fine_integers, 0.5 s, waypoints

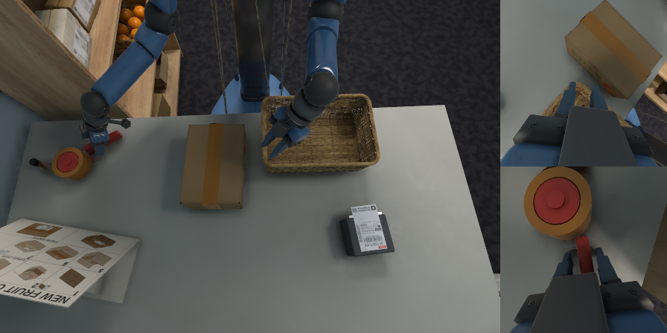R 425 -577 28, 23 -46 -86, -89 -45 0, 45. L 520 31 190, 29 -48 -83, -85 -52 1, 30. Base. Camera 789 -13 879, -30 -2 -95, 3 100 -3
42516,-57747,2841,23700,-14622,6552,4547,52031,3092,19037,24010,-13466,7331,3012,0,0,0

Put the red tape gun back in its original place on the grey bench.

42093,-57520,2196,26452,-16291,769,4547,52026,3100,19047,24009,-13466,7333,3012,-12,22,1
